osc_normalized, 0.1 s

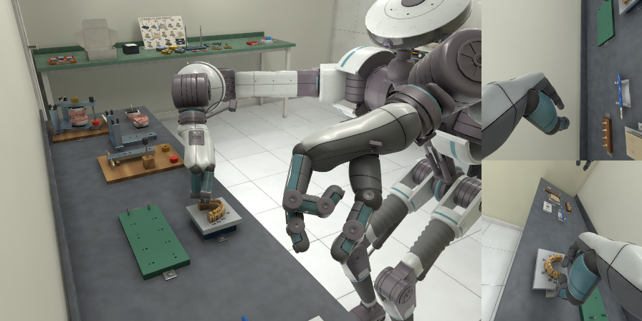R 765 -20 69, 1 0 -100, 40 92 0, 7, tips 24 38 133, 26 78 135, 9 54 93. L 807 422 263, 54 46 -70, -71 70 -8, 10, tips 21 -36 153, 23 -80 155, 9 -55 93. Base. Camera 1046 670 527, -43 -79 -44, -88 48 0

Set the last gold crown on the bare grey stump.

[-0.014, -0.045, 0.074, -0.016, -0.058, -0.024, 0.68, 0.000, -0.022, 0.000, 0.000, 0.022, 0.001, 0.000, 0.000, 0.000, 0.000, 0.000, 0.000, 0.000, 0.000, 0.000, 0.83, 0.000, 0.000, 0.000, 0.000, 0.000, 0.000, 0.000, 0.000, 0.000, 0.000, 0.000, 0.000]
